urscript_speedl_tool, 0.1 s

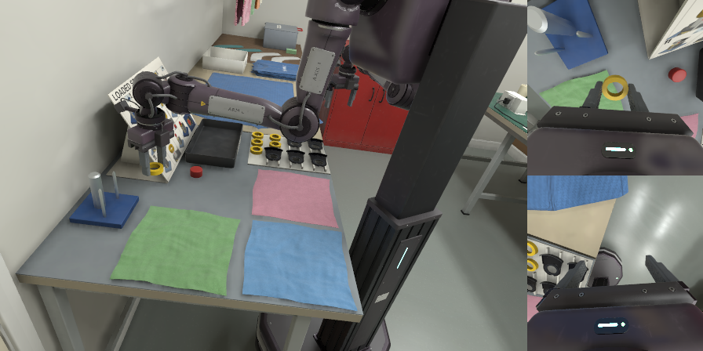R 376 458 1311, 0 100 0, 91 0 42, 110. L -231 483 728, 0 100 0, 47 0 88, 45. Base. Camera 606, 7 55 84, 99 -12 0

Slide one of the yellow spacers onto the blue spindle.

speedl(in_tool([0.000, 0.000, 0.000, 0.00, 0.00, 0.00]), a=5) # right
rq_move(0) # right
speedl(in_tool([0.041, -0.126, -0.034, 0.02, 0.04, -0.71]), a=5) # left
rq_move(173) # left
set_base([0.000, 0.000, 0.00])
